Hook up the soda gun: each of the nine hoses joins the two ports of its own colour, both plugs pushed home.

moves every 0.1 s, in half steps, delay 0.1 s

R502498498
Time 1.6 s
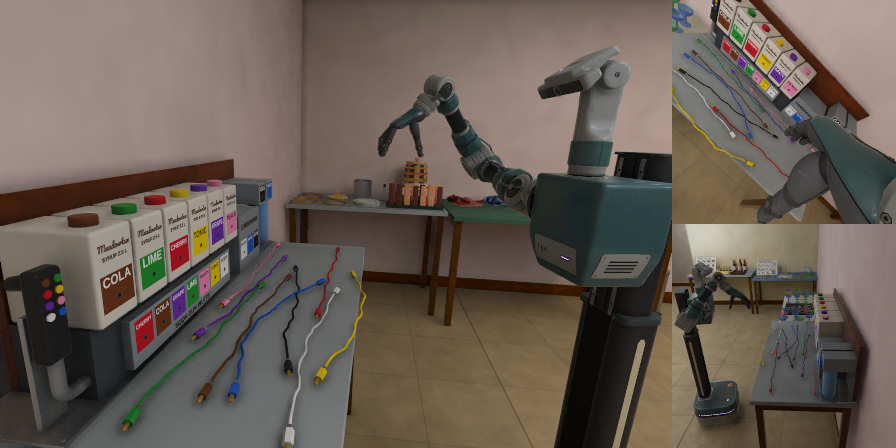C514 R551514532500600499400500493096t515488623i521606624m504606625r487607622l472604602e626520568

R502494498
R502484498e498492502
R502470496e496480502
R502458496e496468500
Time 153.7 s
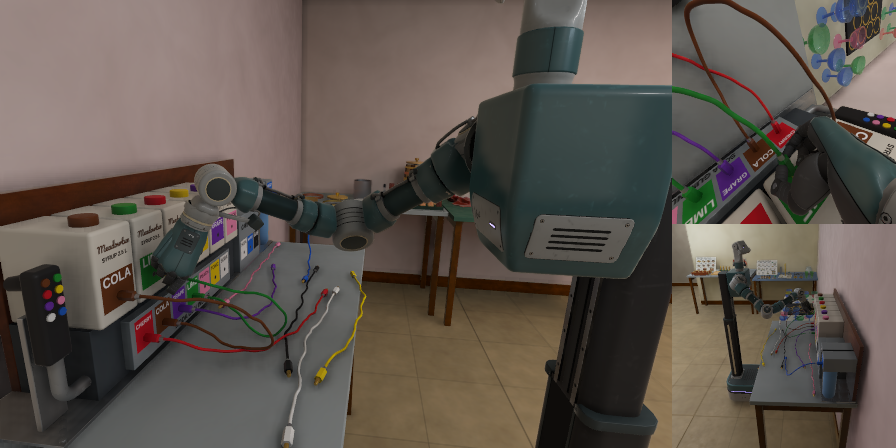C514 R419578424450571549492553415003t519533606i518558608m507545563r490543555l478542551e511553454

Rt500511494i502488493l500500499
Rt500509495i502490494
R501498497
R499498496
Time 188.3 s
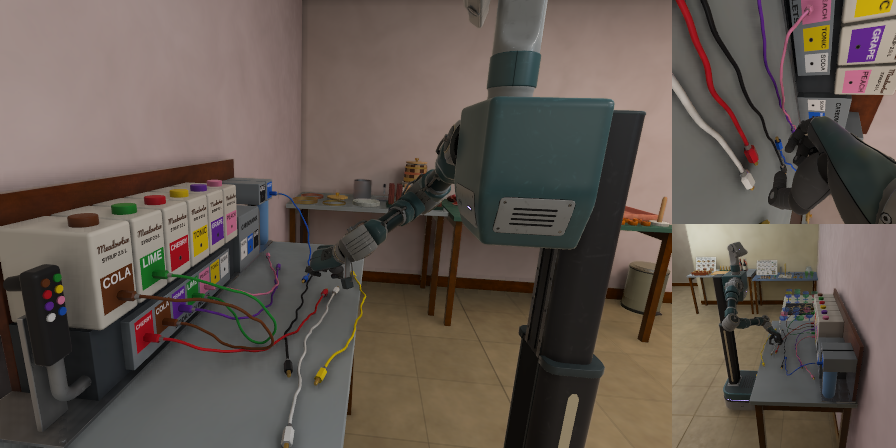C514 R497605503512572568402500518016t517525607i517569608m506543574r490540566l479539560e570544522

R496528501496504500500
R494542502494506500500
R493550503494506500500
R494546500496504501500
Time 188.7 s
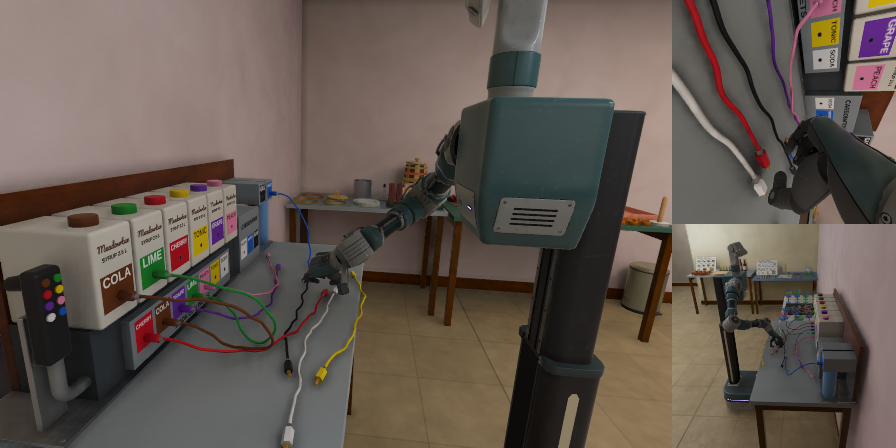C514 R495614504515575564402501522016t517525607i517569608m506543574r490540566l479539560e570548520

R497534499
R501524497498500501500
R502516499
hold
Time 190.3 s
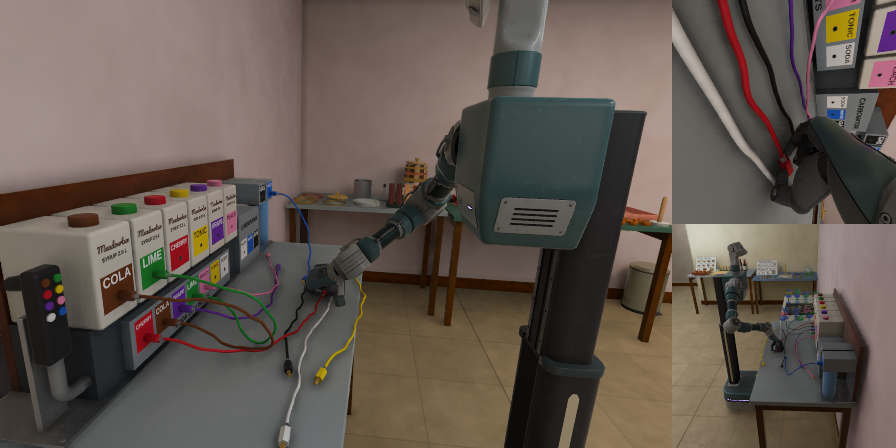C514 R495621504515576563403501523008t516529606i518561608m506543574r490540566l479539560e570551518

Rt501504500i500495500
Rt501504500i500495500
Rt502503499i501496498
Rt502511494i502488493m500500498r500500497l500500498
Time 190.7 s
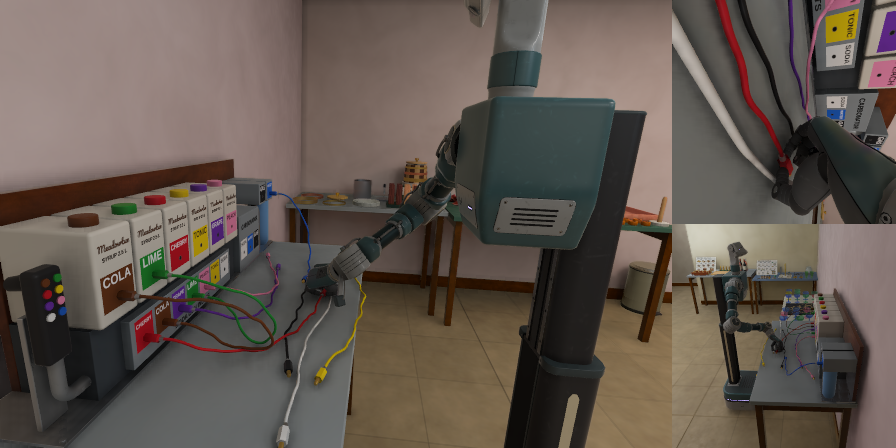C514 R495621504515576563403501523004t516532607i518558608m506543574r490540566l479539559e570551518

Rt503519490i504482488m500500497
Rt504521488i505480487m500500497r500500497l501500497
Rm500500497r500500497
Rm500500497r500500497l501501497
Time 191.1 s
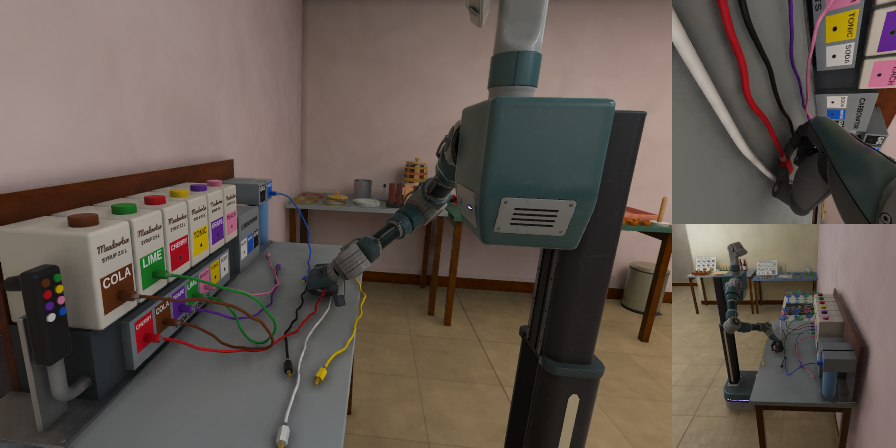C514 R495621504515576563403501523004t516532607i518558608m506543570r490540563l479539556e570551518

Rt504521487i505479486m500500497r500500497
R501502497
R501490497m500500497r500501497l500500498
R499474498
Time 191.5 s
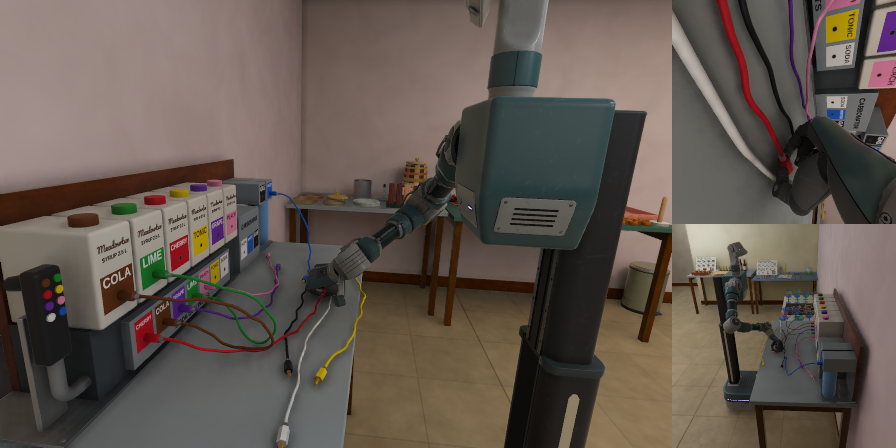C514 R495620504515576563403501522004t517532607i518558609m506543567r490540560l479540554e570550519

R496450495504496500500t503520488i505480487m500500497r500501497l500500498
R490432491506492500500t501516491i503484491m500500497l500501498
R478426481511482496500t500511494i502488494r500501498e483476511
R467426470517474494500i502489494m500501498e474484506
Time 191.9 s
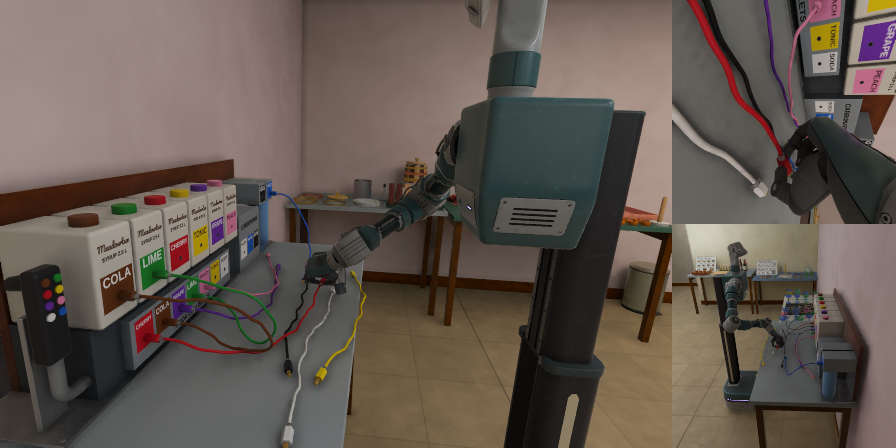C514 R491605502510571569401502512004t518532608i518558609m506543563r490541556l478541551e568546521

R462430468521470492500r500501499l500501499
R462432468521468492500m500502499r499502499
R462432468519468493500
R462432468519470493500
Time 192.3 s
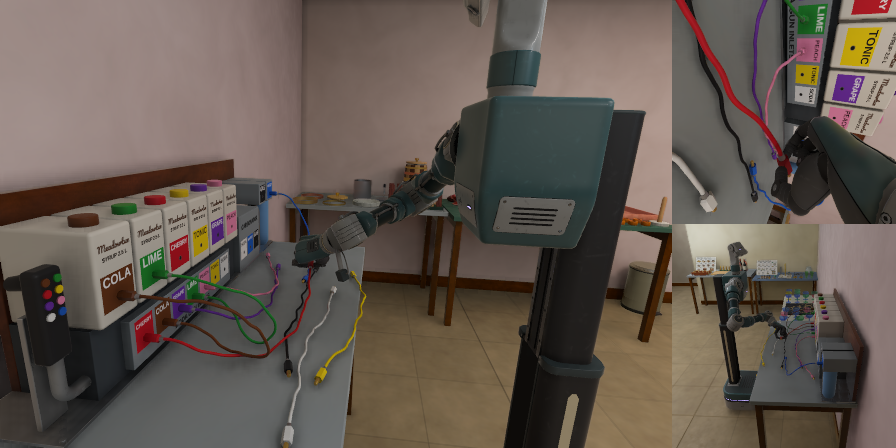C514 R482592496497561579401506492005t518532608i518558609m506545562r490543555l478542550e562545521

R462434468519470493500
R462434468519468493500
R464432469519468493500t501513492i503487492m500500501
R464432469519470493500t501512493i503488493
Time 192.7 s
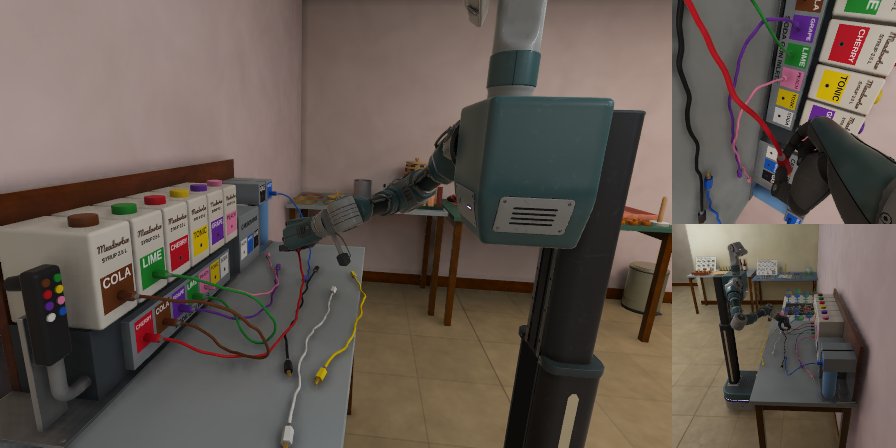C514 R472575489479549585407516468005t518532608i518558609m506546562r490543555l478542550e556543521

R462432469519468495500t501514492i503486491
R462436469519468493500t501512493i501488492e472474504
R462444468518468491500t502514493i500486491
R457456461515468490500t502516491i503484490
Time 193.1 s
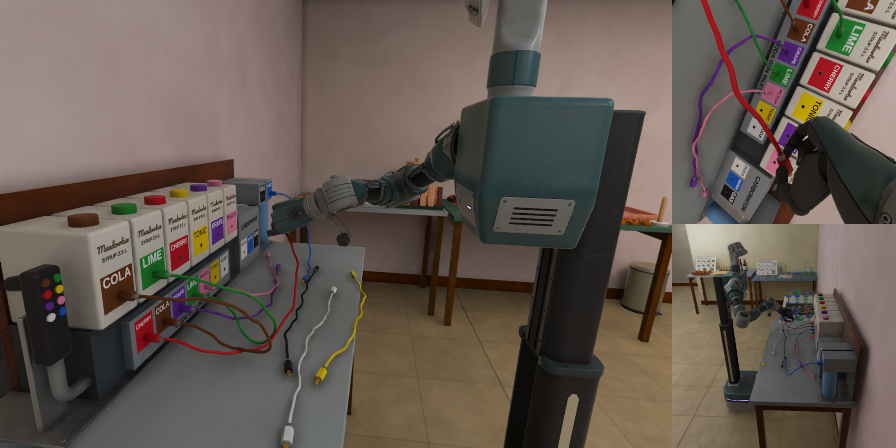C514 R464563483463540584416525451005t518532607i518558609m506546563r490543555l478542550e548539520

R454482453510468487500t501514492i503485491
R454504447505468485500t502516491i504484490
R453514445502466484500t502518489i504482488
R451516444502466482500t502520488i504480487
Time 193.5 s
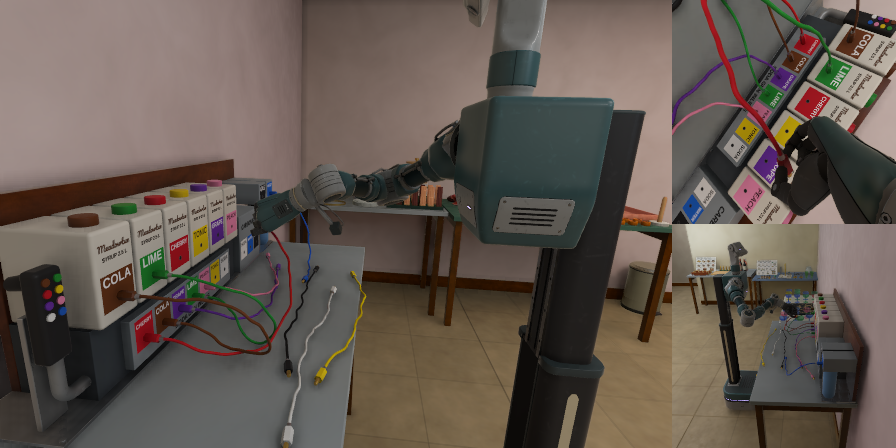C514 R452562472447540575434536434005t518532608i518558609m506546563r490543555l478542550e540539517

R451516444502468482500t502522486i505479485
R451516444502468482500
R451516446504466481500
R451516446504466481500
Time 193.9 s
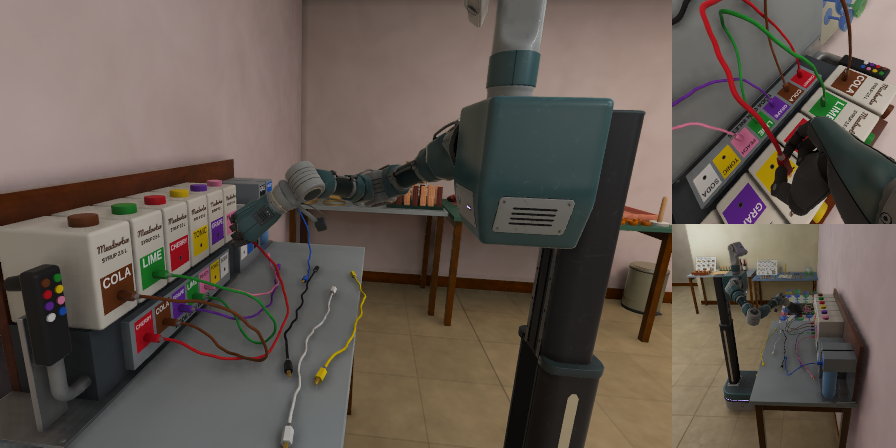C514 R439566458435548560461547421005t518532608i518558609m506546563r490543555l478542550e530539511

R446522448501470480500
R440528455500474478500
R440532467500480477500
R447532480498488477500
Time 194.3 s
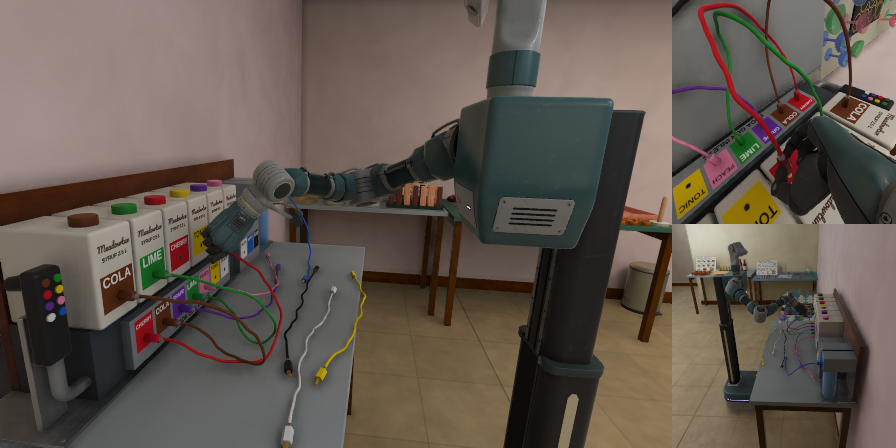C514 R427573450434557549482551416005t518532608i518558609m506546563r490543555l478542550e519537503

R459526488498494484500
R474518493498496490500
R490508495498498494500t502520487i505480486
R499500496499500498500t501516491i503484490m500500499
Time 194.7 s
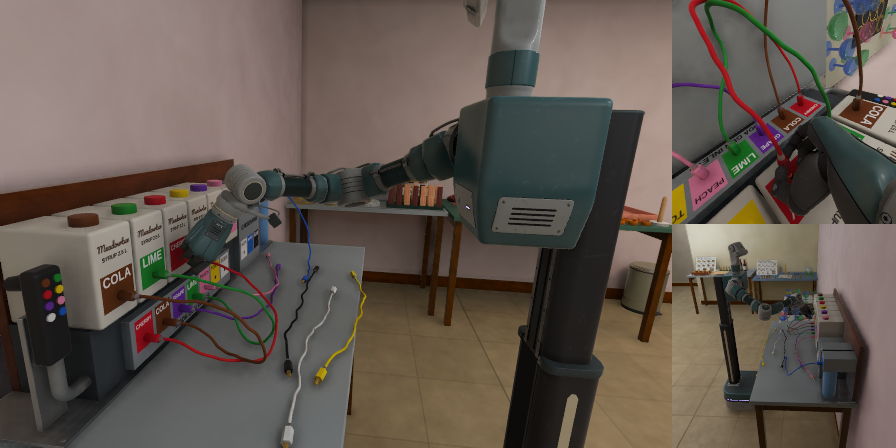C514 R421577449438564546489551415005t518532608i518558609m506546563r490543555l478542550e513537497

Rt500511494i502488493
hold
R502500499
hold
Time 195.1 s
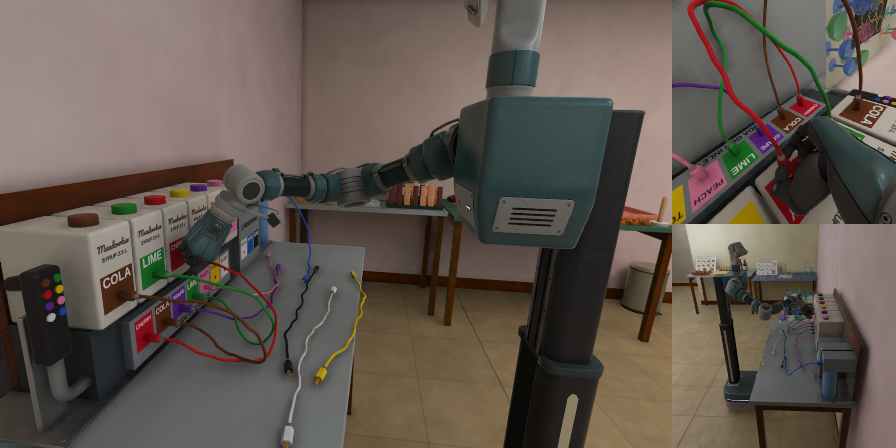C514 R421577449438564546489551415005t518532608i518558609m506546562r490543555l478542550e513537497

R497496499500500496500
R494494496502500493500
R492496495
R490500497
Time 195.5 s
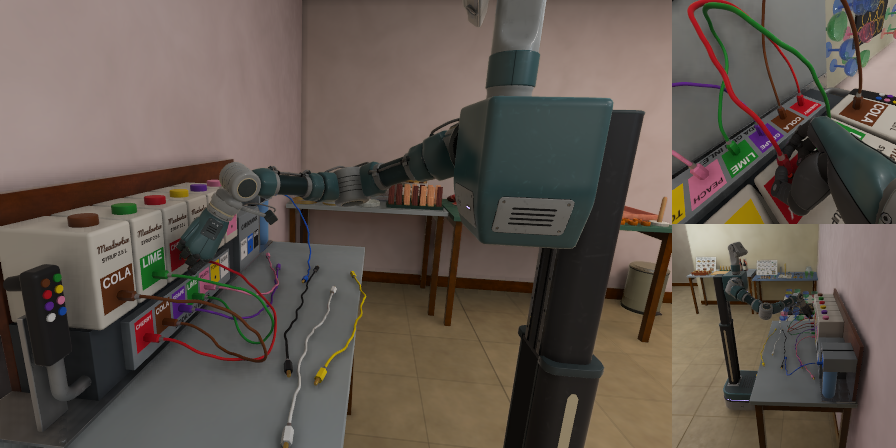C514 R419577449441565547491552415005t518532608i518558609m506546562r490543555l478542550e511536496

R491498499
R494494500500496506500
R494492500501490515500
R494494500503488518500t501513493i503486492m500500501
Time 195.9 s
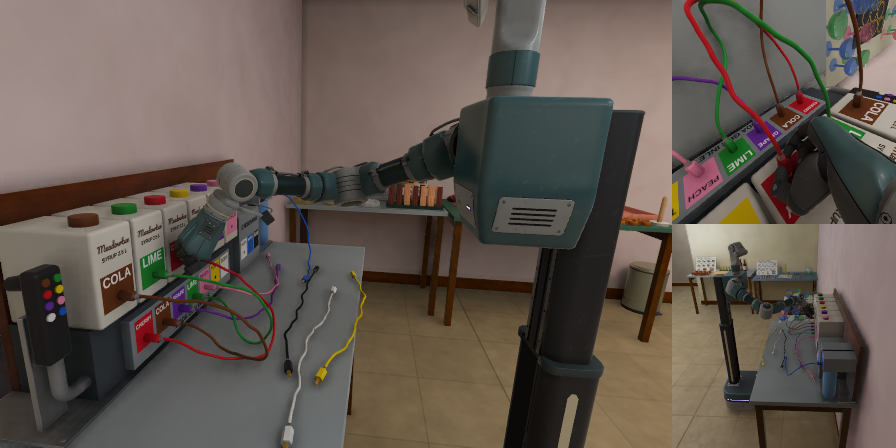C514 R417576449436562545491552415005t518532607i518558609m506546562r490543555l478542550e512536496

R490494502504488522500t501515492i504485491
R488496502502486523500t501518490i504482489
R490496502502490516500t500520489i504480487
R496494500501496508500t501521487i505479485e505496507
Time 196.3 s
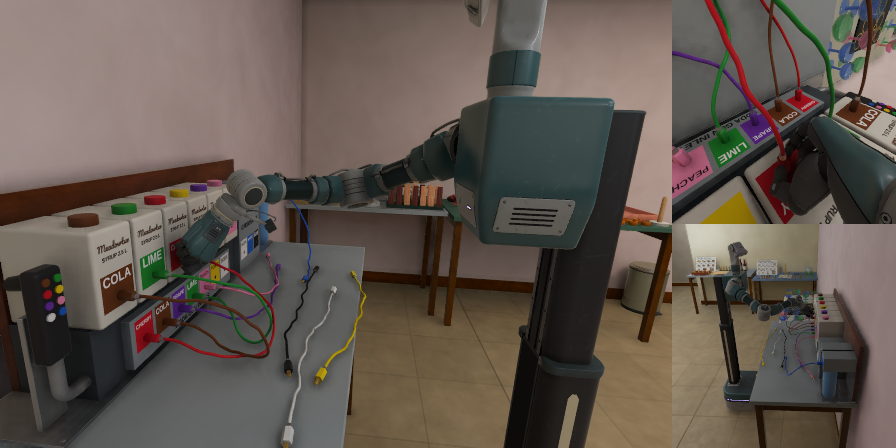C514 R416576449425552540492552415005t519532607i518558609m506546563r490543555l478542550e515538499

hold
hold
Rt500521487
hold
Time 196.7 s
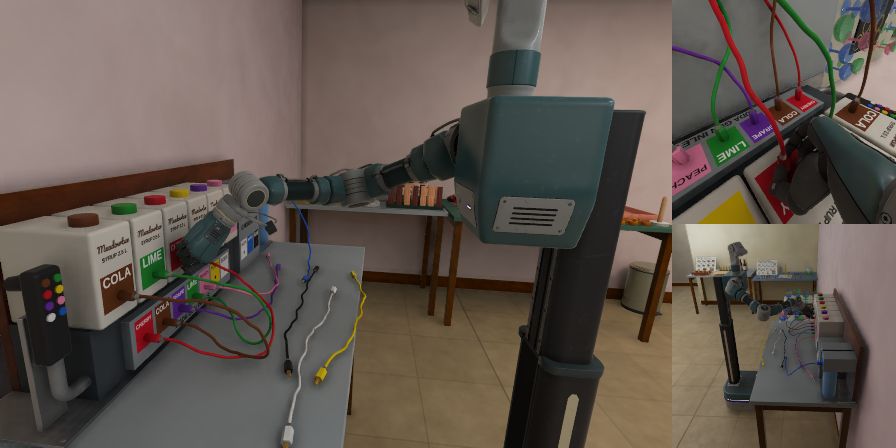C514 R416576449424552539492552415004t520532607i518558609m506546563r490543555l478542550e516538500

R492492501501500504500
R488492502
R484492504500498504500
R482494505
R483494506
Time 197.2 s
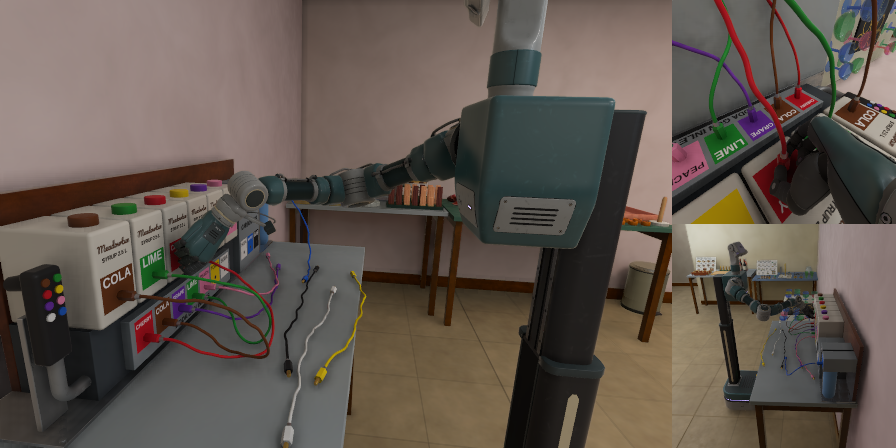C514 R414576449423550539492552415004t520533607i518558609m506546563r490543555l478542550e515538499

R482492505
R487494505
hold
R495494504
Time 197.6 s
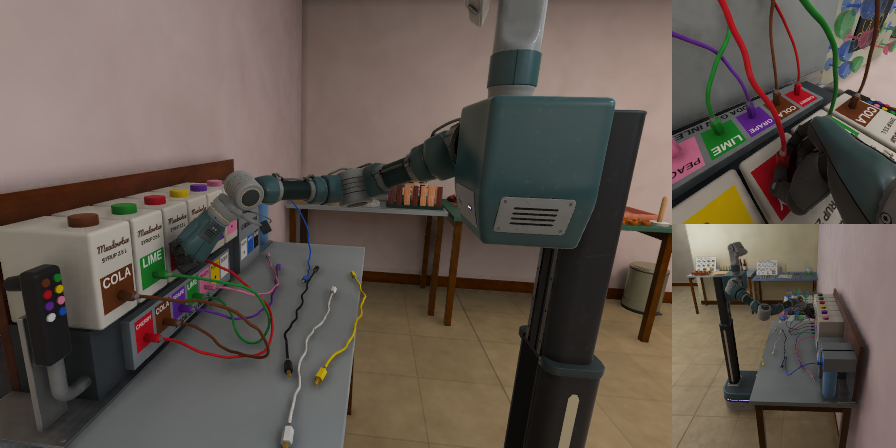C514 R412575449422550538492552415004t520533607i518558609m506546563r490543555l478542550e514537498

Rt499520488i505478484
hold
R493494503
R489496504
R488496502
hold
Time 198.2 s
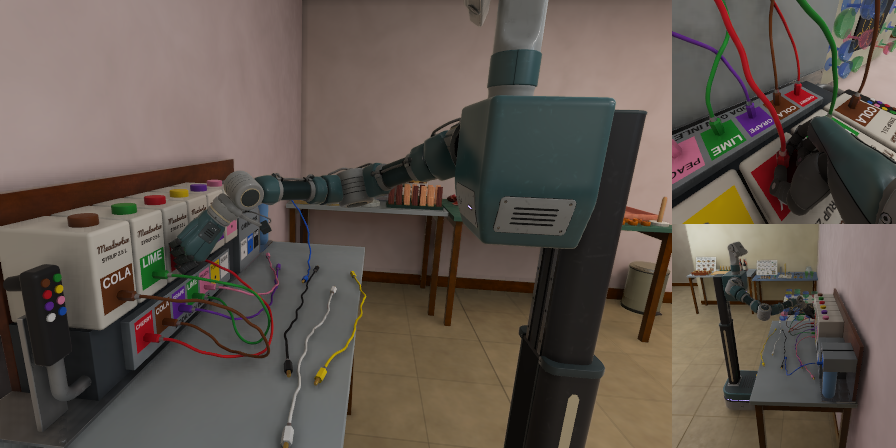C514 R412575449422550538492552415004t520533607i518558609m506546563r490543555l478542550e514537498

R489496504
hold
Rt499518491i504480487
R495500504t499508496i502491495
R501504504t500499500i500500501
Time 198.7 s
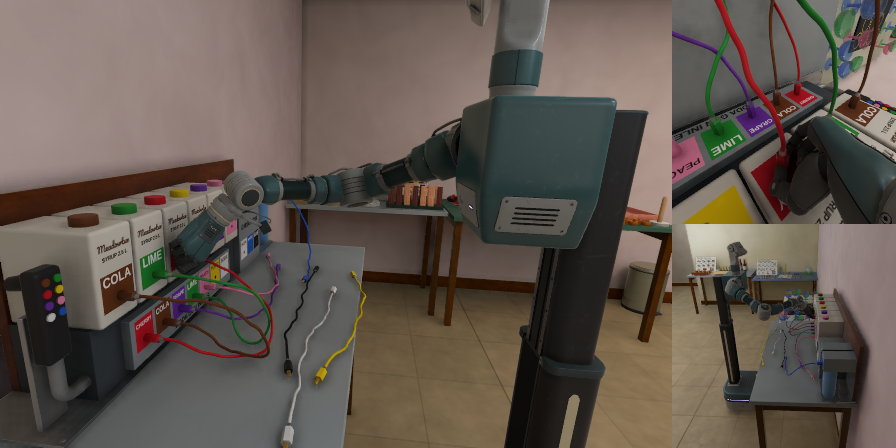C514 R412575449422550538492552415004t520533607i519558609m506546563r490543555l478542550e514537498

R504506505i499501500
R505504502t500498500i499502500
R517492494t500497501i499502500
R537480484t500495501i500505499
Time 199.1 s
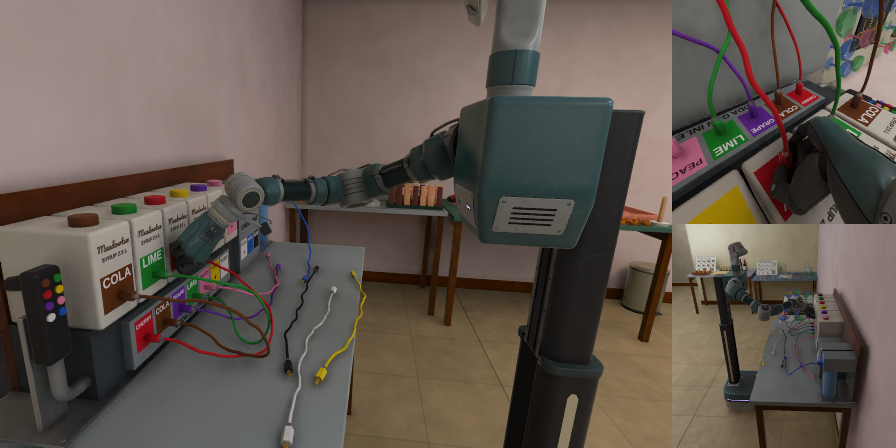C514 R413576449422550539491552415008t520530607i518561609m506546563r490543555l478542550e515538499

R561474485t498492500i499510499m500499505r500499502l500499501
R581474492t498495499i499508499m500499506r500498506l501498505
R589482508t498498499i499504499m500500506r501497506l501497505
R591494525t499501500m500500506r500499506l501499506
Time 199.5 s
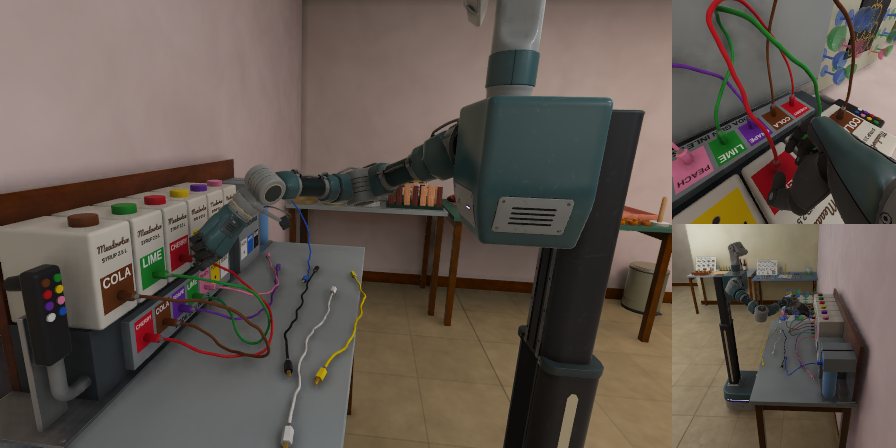C514 R431571449422550538491552415018t517524606i517570608m506545569r490540561l479539555e523537507

R590500532m500499505r500499505
R588500534r500501503l500500503
R590500532m500499502r500500502
R590500532m500500501l500500501
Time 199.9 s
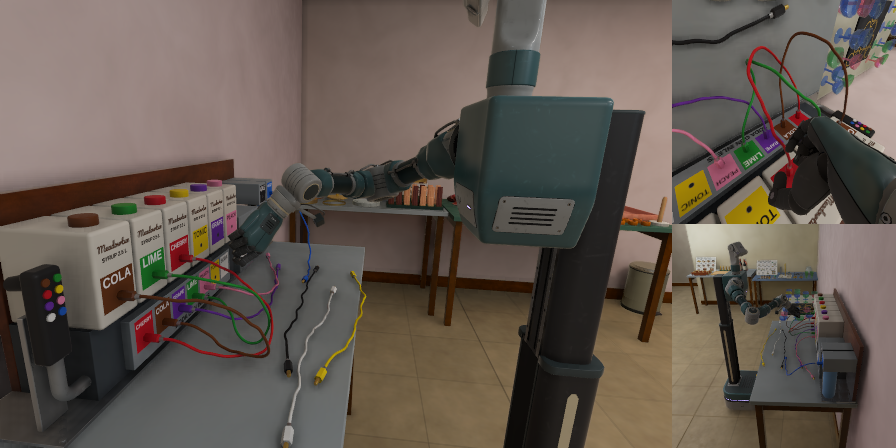C514 R448571456422550538491552415017t517525607i517569608m506543574r490541565l478539559e539534518

R578500530
R565500524
R549500515
R533500509
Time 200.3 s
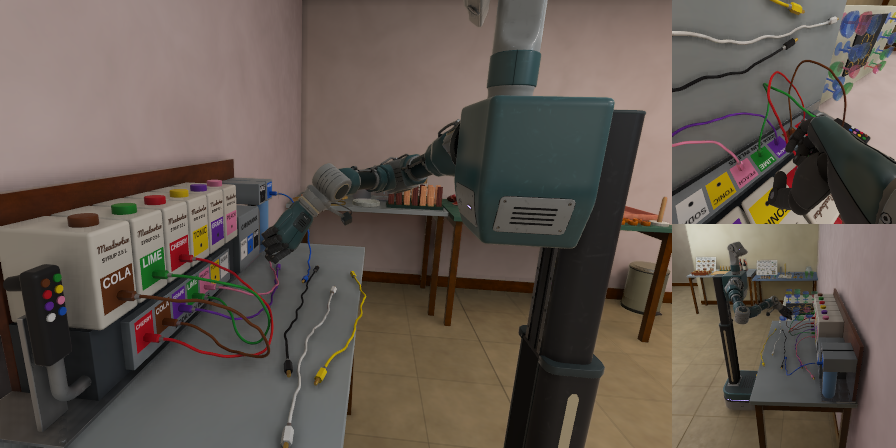C514 R463571462422550538491552415017t517525607i517569608m506544574r490540566l478539559e552529525

R519500504
hold
hold
hold
hold
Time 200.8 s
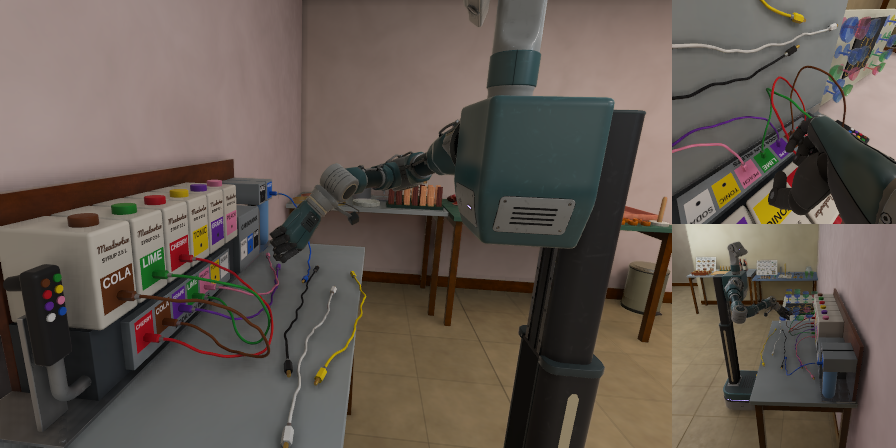C514 R465571463423550539491552415017t517525607i517569608m506544574r490540566l478539559e554528526

hold
R500498496501500502500
R496494491499500503500
R494492485495500504500
R490488480491502505500e498518494
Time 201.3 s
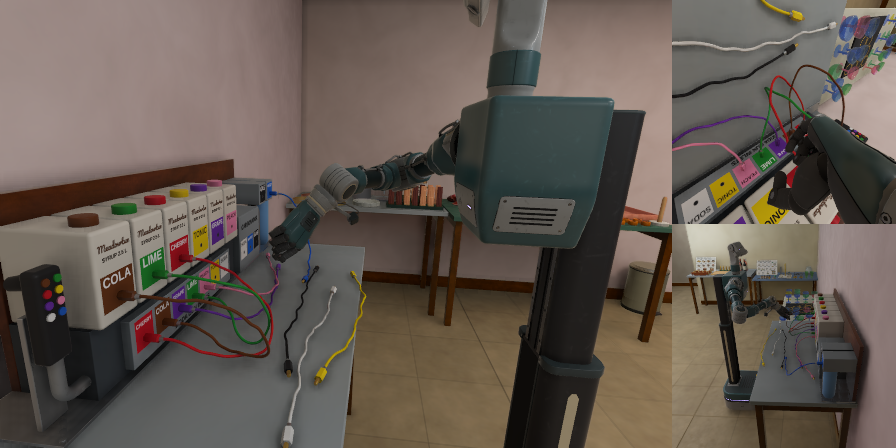C514 R464570461422549538490550414017t517525607i517569608m506544574r490540566l478539559e553529525

R489484476490504506500e498532490
R486482475486506508500e501540487
R486480475485506510500e502542484
R486478480483510511500e505548481
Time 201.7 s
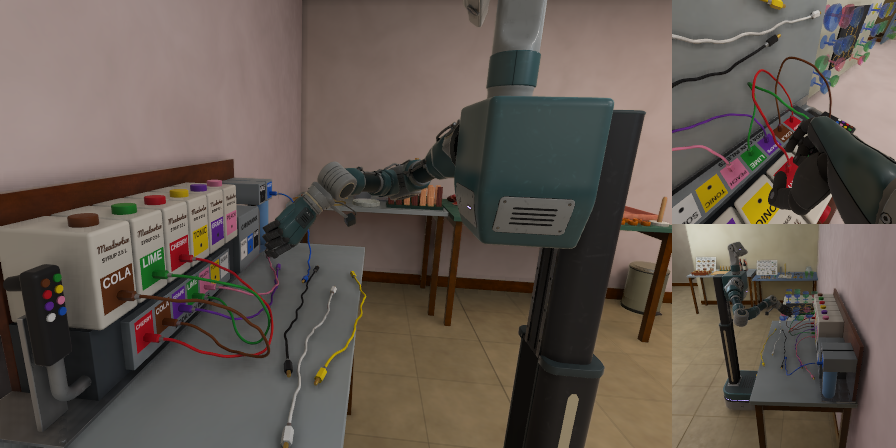C514 R461566456420549536484541410017t517525607i517569608m506544574r490540566l478539559e552537522

R484476487478514511500e510554477
R485476495476516511500e517560472
R488480509476520511500e526564468
R492482523476524509500e532564466
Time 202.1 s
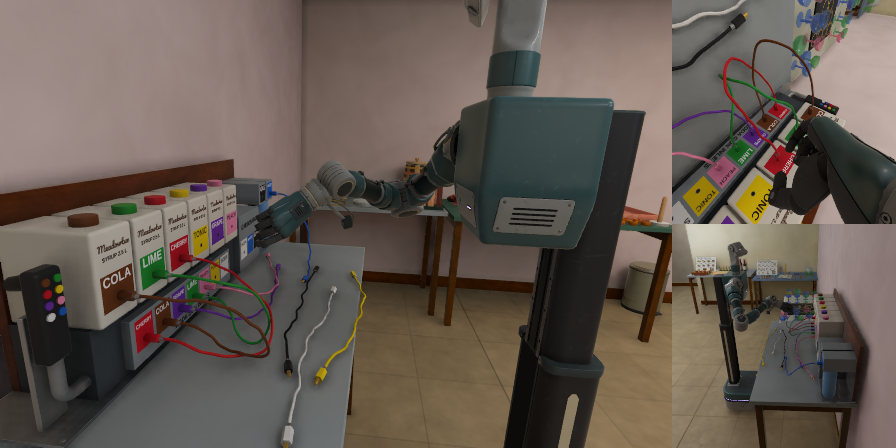C514 R457561456421549537471523407017t517525607i517569608m506544574r490540566l478539559e555551516

R495488538475530507500e539564461
R504498554474534506500e548564458
R512508570476538505500e558560456
R522516584477540502500e564554454
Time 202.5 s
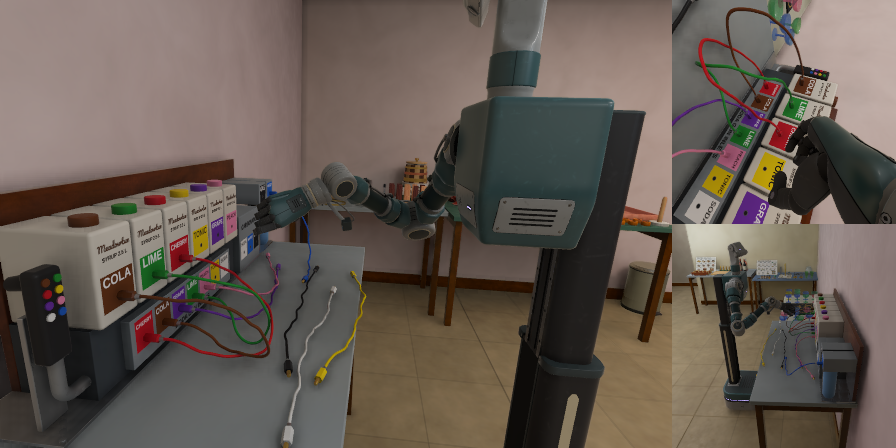C514 R458561468430554546448503415017t517525607i517569608m506544574r490540566l478539559e565564507

R532524595480542499500e567548451
R546532602482546498500e571542451
R557538604486546497500e574534452
R568542604489544494500e572526453
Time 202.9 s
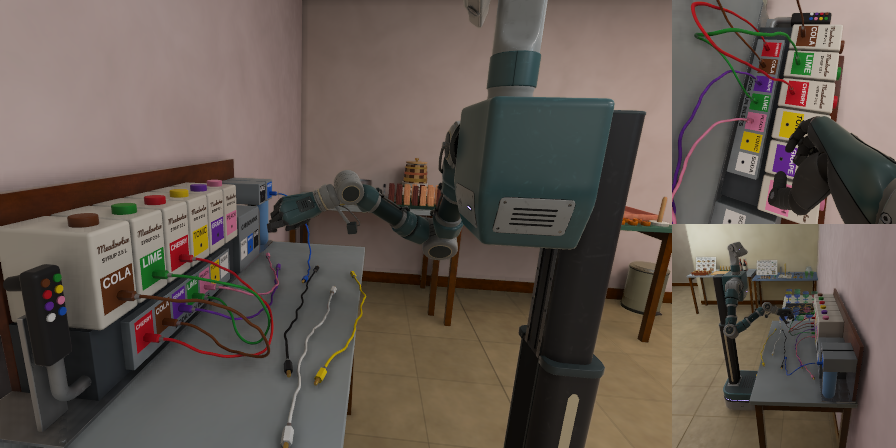C514 R467568491448563557423494437017t517525607i517569608m506544574r490540566l478539559e581573497

R577542599491542493500e570518454
R582540590495540491500e565512458
R583536582496538491500e558508462
R576530569497534493500e550504468
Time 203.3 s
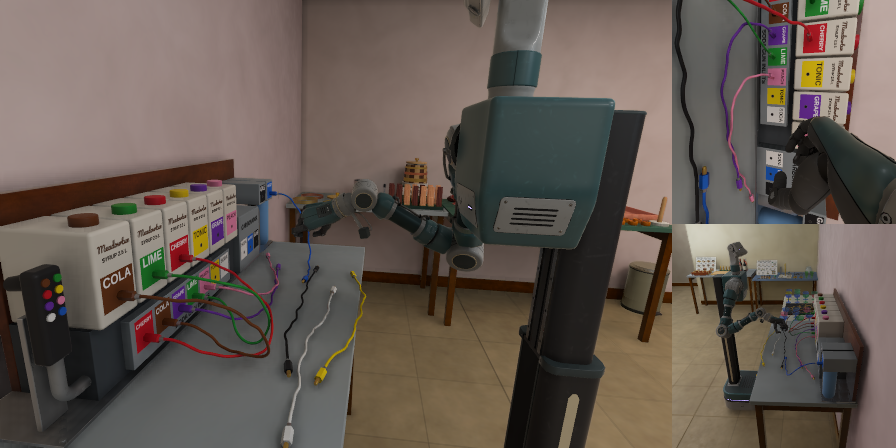C514 R486578513470569566407496463017t517525607i517569608m506544574r490540566l478539559e595576487

R568522555500526494500e541500473
R557516542500520494500e533498479
R541512529500516496500
R523508515501510497500
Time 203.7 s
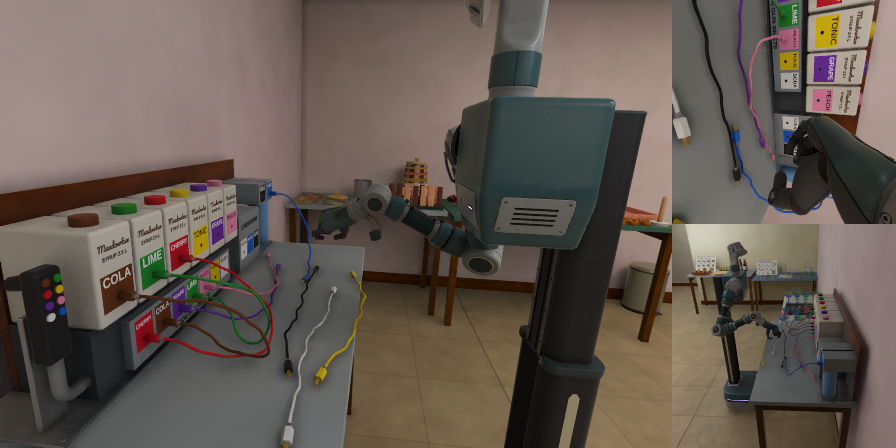C514 R499582523484571569402499479017t517525607i517569608m506544574r490540566l478539559e603576482

R508502503
R502498499
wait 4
R499500496
hold
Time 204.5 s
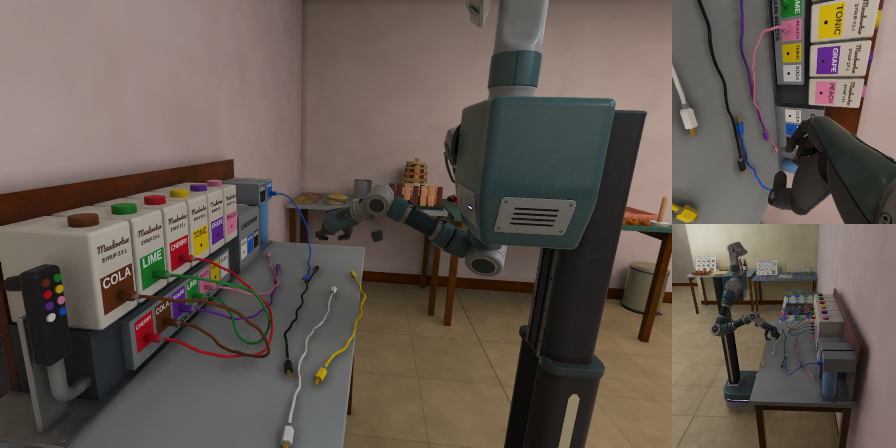C514 R500582524486571569402500480017t517525607i517569608m506544574r490540566l478539559e604576482

hold
hold
R512514508
R526528522
R540544536498500501500
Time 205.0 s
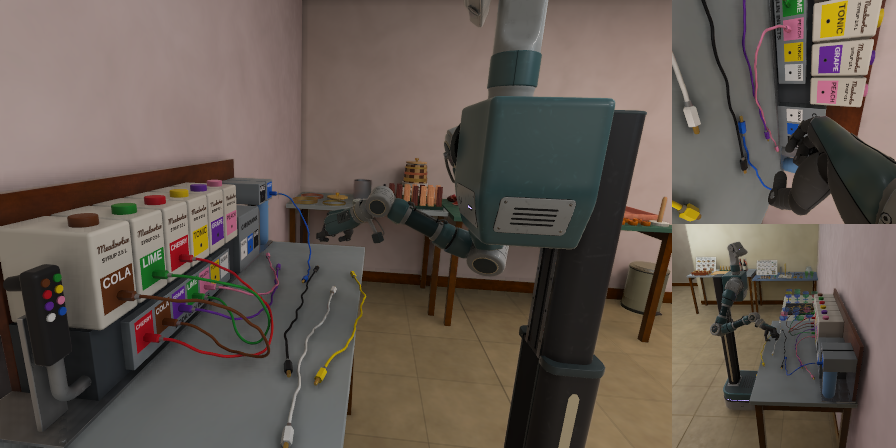C514 R502585527486571569402500480017t517525607i517569608m506544574r490540566l478539559e607575481

R547554544
R550558547
R548556548
R542548542
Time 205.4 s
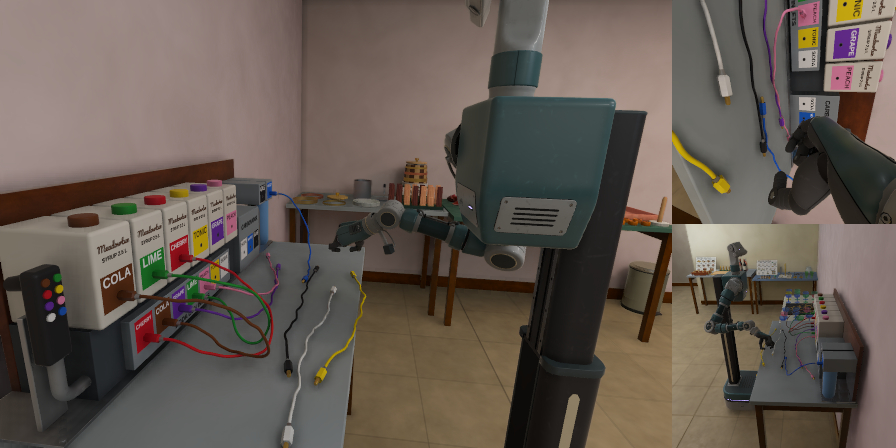C514 R513598537486571569402499480017t517525607i517569608m506544574r490540566l478539559e618570479

R534540532
R526528522500500500500
R518518514
R509510507
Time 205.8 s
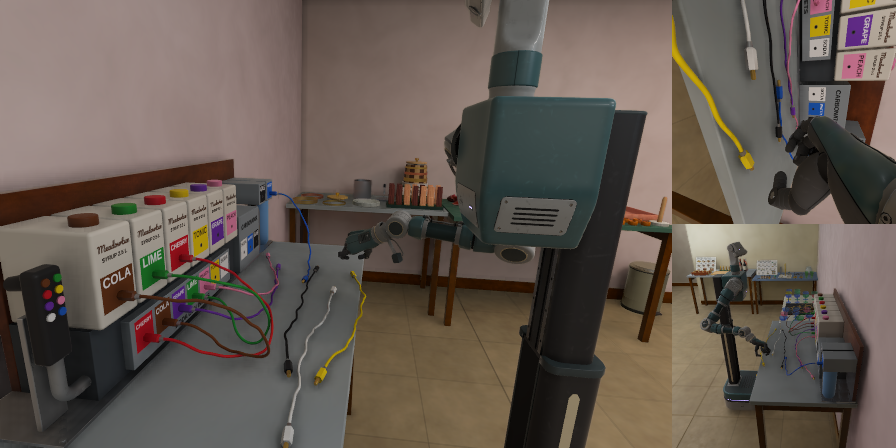C514 R519605543486571569402499480017t517525607i517569608m506544574r490540566l478539559e622566480

hold
R499500498500500500500
R499498496
R499500498
R497514499
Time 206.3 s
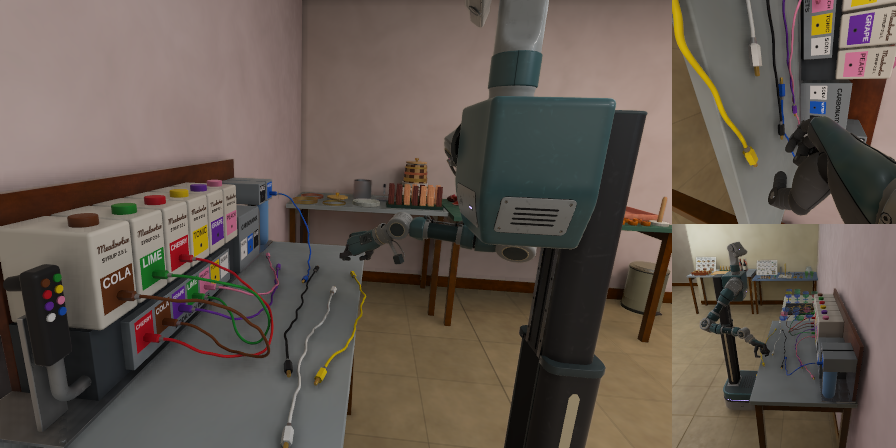C514 R519605543486571568402499480017t517525607i517569608m506544574r490540566l478539559e622566480

R495528498498500501500
R496542500498502501500
R497548499498502501500
R497544497e487514490
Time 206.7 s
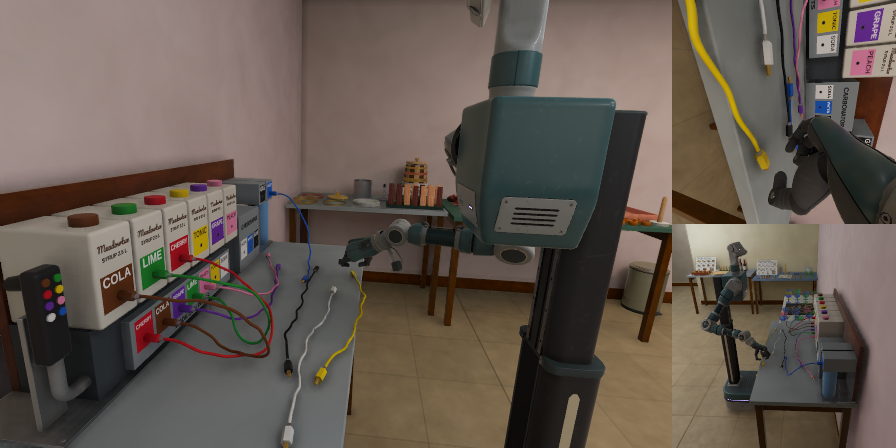C514 R519615544486572568402498481017t517525607i517569608m506544574r490540566l478539559e620568479

R499536498
R499526498
R499516498
R499506498
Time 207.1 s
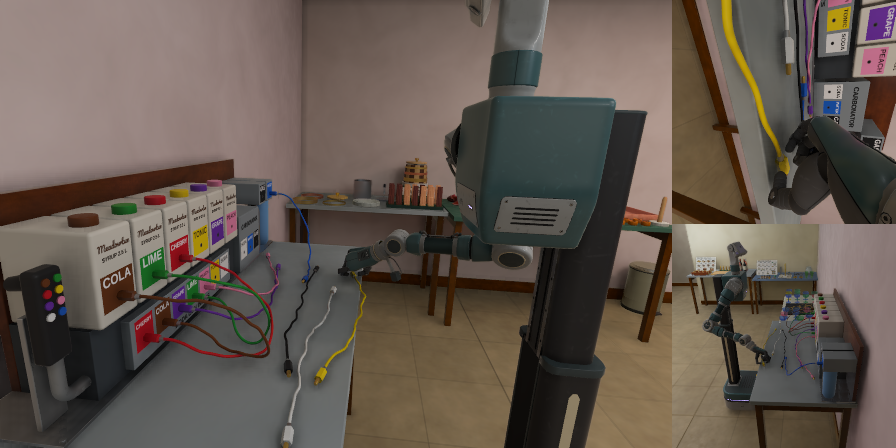C514 R519620544486572568402498481017t517525607i517569608m506544574r490540566l478539559e619570478

hold
hold
R499502498t501505499i501495500
hold
R499502498t500504500i500495500
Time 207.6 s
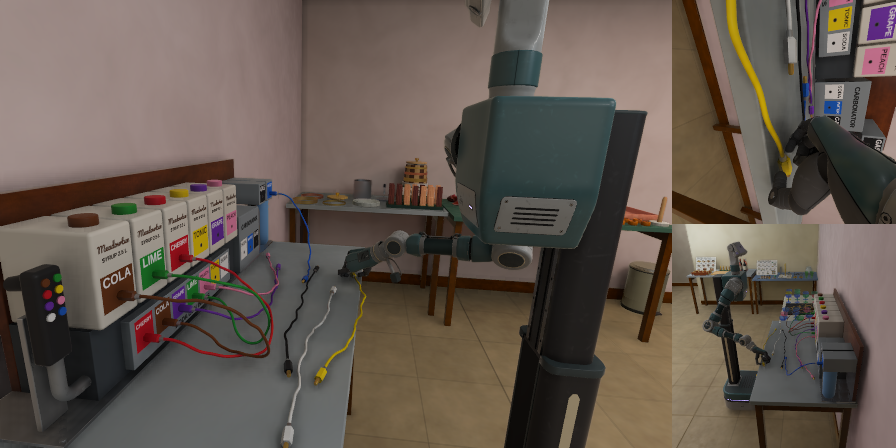C514 R519620544486572568402498481013t517527606i517567608m506544574r490540566l478539559e618570478

Ri500495500
Ri500495500
Rt501502500i501495500
Rt501503500i501495500
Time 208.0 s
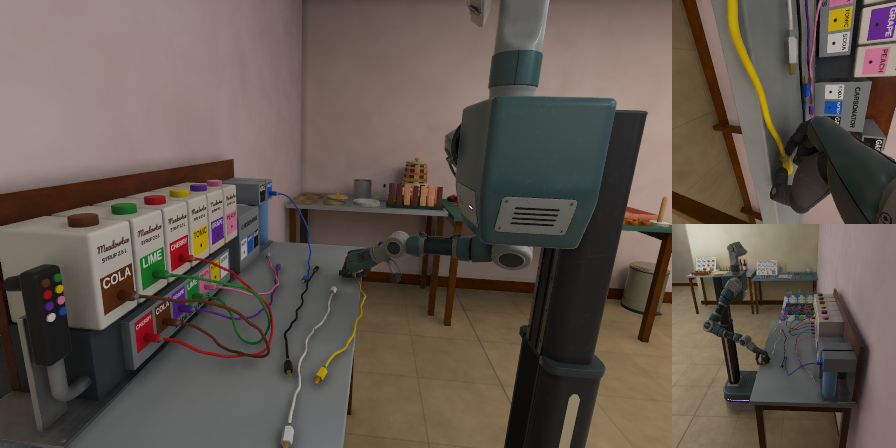C514 R518620544486572568402498481007t517530606i518561608m506544574r490540566l478539559e618570478

Rt501502499i501497499
Rt501510495i502490494m500500497r500500498l501500498
Rt502517491i503484490r500500497
Rt502519490i503483489m500500497r500500497l501500497
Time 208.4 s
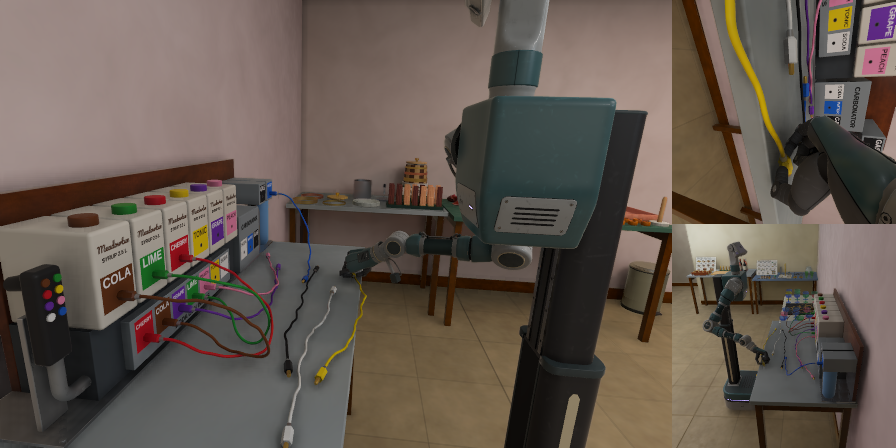C514 R518620544486572568402498481004t518532605i519559607m506544572r490540564l479539558e618570478

Rt502520490i503481489m500500497r500500497
Rm500500497r500500497l501500498
Rm500500497r500500497l500500498
Ri503481488m500500497r500500497l500500498
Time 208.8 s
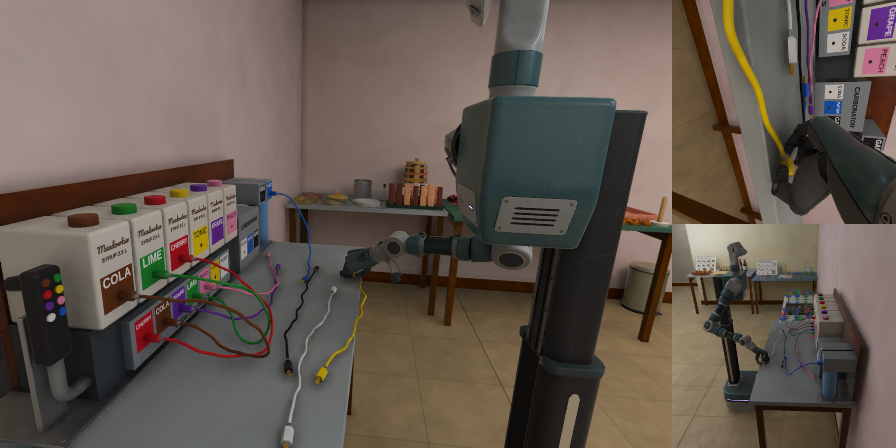C514 R518620544486572568402498481003t518534606i519559608m506544568r490540560l479539554e618570478

hold
R499500498m500500497r500501497l500501498
R499488498
R497472499
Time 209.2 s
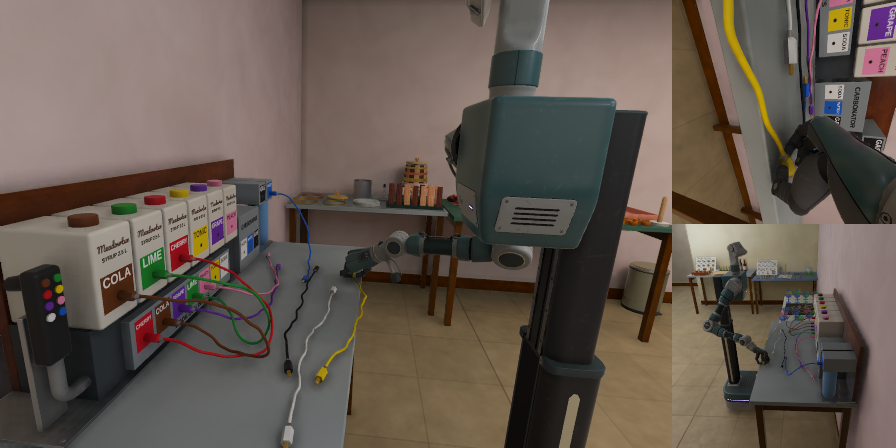C514 R518619544486573567402498481003t518534606i518559608m506544565r490541557l479540552e619570478

R490452497500498500500t502515492i503485491m500501498r500501499l500501499
R477440496500492500500t501510495i502489494m500501498r500501498l500501498
R448440494499484498500t501508496i502491495m500501498
R422446494497476499500t500508496r499501499l500501499
